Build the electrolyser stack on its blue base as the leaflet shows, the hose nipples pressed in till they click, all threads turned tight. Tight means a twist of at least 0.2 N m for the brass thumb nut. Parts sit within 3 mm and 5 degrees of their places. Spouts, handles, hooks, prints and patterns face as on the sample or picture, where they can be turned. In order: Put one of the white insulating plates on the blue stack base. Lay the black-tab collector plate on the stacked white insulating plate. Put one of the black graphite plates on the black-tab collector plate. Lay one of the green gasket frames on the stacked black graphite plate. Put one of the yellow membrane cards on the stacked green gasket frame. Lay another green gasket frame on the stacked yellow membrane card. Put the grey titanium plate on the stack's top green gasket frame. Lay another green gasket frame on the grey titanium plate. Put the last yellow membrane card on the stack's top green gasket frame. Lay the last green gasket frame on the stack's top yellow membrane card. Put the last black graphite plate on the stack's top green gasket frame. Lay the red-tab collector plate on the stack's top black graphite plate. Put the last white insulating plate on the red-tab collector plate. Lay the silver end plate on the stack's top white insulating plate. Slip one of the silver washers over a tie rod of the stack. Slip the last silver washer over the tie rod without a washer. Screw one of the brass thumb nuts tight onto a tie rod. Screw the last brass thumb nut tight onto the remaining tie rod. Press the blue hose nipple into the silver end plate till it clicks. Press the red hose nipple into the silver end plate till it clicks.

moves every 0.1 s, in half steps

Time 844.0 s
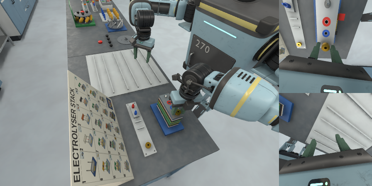C550 R509613405500600499409500540065e500566481 L550625325500600500596500527034e606556274

L500502500502390501500e500498500
L500500500500392500500
L500500500500392500500
L500500500500392500500e500498500
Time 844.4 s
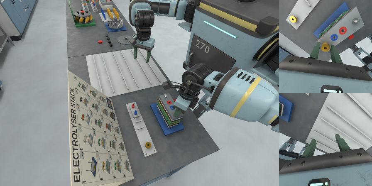C550 R509613405500600499409500540065e500567481 L550625325500600500548500588034e606556274

L500500500502390501500
L500500500502390501500
L500500500500392500500e500498500
L500500500500392500500
